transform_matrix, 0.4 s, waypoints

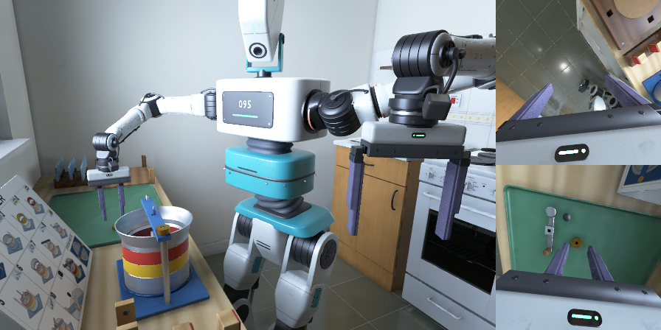R 389 -405 58, 0 0 -100, 95 -31 0, 45. L 270 470 274, 0 0 -100, 64 -77 0, 128. Base. Camera 750 609 484, -69 -68 -24, -70 71 1
right matrix: 0.309 0.951 0.001 0.389 0.951 -0.309 0.004 -0.405 0.004 0.000 -1.000 0.058; gripper: 0.045
left matrix: 0.765 0.644 0.004 0.270 0.644 -0.765 -0.001 0.470 0.003 0.003 -1.000 0.274; gripper: 0.128
base: 0.000 0.000 0.000

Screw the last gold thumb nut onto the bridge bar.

right matrix: 0.312 0.950 0.000 0.386 0.950 -0.312 0.002 -0.399 0.002 0.000 -1.000 0.019
left matrix: 0.765 0.644 0.004 0.270 0.644 -0.765 -0.001 0.470 0.002 0.003 -1.000 0.274
